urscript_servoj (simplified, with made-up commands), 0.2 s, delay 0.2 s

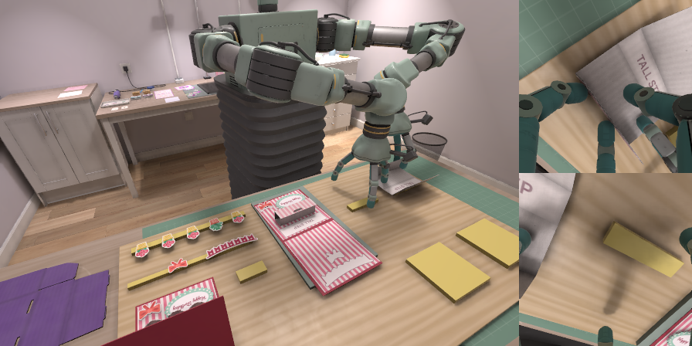R joints 88 4 -107 89 -119 91 -27, 460 34 38, 0 -7 -100, -6 -100 7, 142, tips 0 -81 146, 70 40 147, -70 40 146. L joints 87 44 -108 128 -147 89 61, 441 181 54, 29 -2 -96, 96 -6 29, 40, tips 0 28 146, 24 -14 147, -25 -14 147. Torso joints 376. Base. Camera 850 -472 459, -76 37 -53, 47 88 -6
right: servoj([1.5412, 0.0678, -1.8748, 1.5568, -2.0801, 1.5901, -0.4767])
right: rq_move(0)
right: set_thumb([0.000, -0.081, 0.146])
right: set_index([0.070, 0.040, 0.147])
right: set_middle([-0.070, 0.040, 0.146])
left: servoj([1.5190, 0.7692, -1.8765, 2.2345, -2.5738, 1.5463, 1.0593])
left: rq_move(183)
left: set_thumb([0.000, 0.028, 0.146])
left: set_index([0.024, -0.014, 0.147])
left: set_middle([-0.025, -0.014, 0.147])
set_torso([0.376])
set_base([0.000, 0.000, 0.0000])

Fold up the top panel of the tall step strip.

right: servoj([1.5417, 0.0648, -1.8770, 1.5544, -2.0796, 1.5926, -0.4779])
right: set_thumb([0.000, -0.081, 0.147])
right: set_index([0.070, 0.040, 0.146])
left: servoj([1.5189, 0.7585, -1.8670, 2.1904, -2.5524, 1.5312, 1.0322])
left: rq_move(186)
left: set_thumb([0.000, 0.027, 0.146])
left: set_index([0.024, -0.013, 0.146])
left: set_middle([-0.024, -0.013, 0.147])
set_base([0.000, 0.000, 0.0004])
